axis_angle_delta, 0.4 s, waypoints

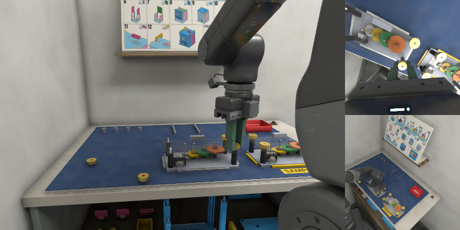R 357 121 871, 0 0 -100, 78 -63 0, 22. Base. Camera -165 143 1074, 94 25 -25, 26 -97 0

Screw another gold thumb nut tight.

position: 0.0 -0.1 0.0; rotation: 0.00 0.00 1.00 22.6; gripper: 3.7
base: 0.0 0.0 0.0
